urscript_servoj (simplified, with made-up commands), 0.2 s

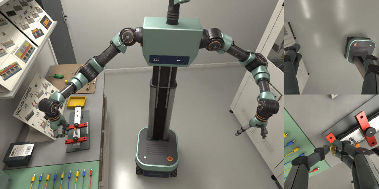R joints 21 48 66 -136 96 -2, 463 -587 153, -4 2 -100, -96 27 5, 4, tips 0 -12 145, 12 11 147, -12 8 146. L joints -14 65 100 -117 81 -81, 377 502 139, 0 0 -100, 0 -100 0, 126, tips 0 75 145, 12 -74 147, -12 -74 147. Torso joints 880. Base. Camera 1090 -98 1046, -75 -4 -66, -7 100 1
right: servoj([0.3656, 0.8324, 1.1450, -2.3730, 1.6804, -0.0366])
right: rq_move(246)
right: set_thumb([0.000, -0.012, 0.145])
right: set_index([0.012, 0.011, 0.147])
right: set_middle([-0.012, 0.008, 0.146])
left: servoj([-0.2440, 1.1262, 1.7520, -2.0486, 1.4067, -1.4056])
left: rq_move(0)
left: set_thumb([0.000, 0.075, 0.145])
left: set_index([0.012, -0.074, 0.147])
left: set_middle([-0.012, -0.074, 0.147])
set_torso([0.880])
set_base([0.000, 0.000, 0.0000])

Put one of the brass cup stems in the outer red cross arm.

right: servoj([0.3787, 0.8236, 1.1308, -2.3854, 1.6806, -0.0438])
right: rq_move(255)
right: set_thumb([0.000, -0.003, 0.141])
right: set_index([0.012, 0.001, 0.143])
right: set_middle([-0.012, 0.004, 0.145])
left: servoj([-0.2264, 1.1070, 1.7429, -2.0626, 1.4249, -1.4155])
set_base([0.000, 0.000, -0.0002])
